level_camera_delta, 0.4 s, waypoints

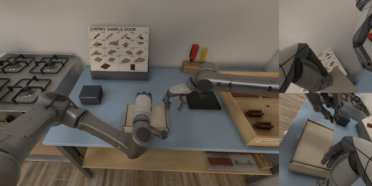R 175 531 432, 7 99 -10, -93 10 34, 37, tips 14 24 134, 25 77 136, 7 77 135, -11 79 131. L 31 475 433, 4 65 76, -4 76 -65, 0, tips 18 -44 134, 18 -56 135, 7 -48 68, -11 -47 60. Base. Camera 669, 0 70 71, 100 0 0

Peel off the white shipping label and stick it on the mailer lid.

R477503512498489496499t500500500i501500500m500500500r500500500 L499531499495498499500t501491497i502511495m500500500r500500500 B500500500
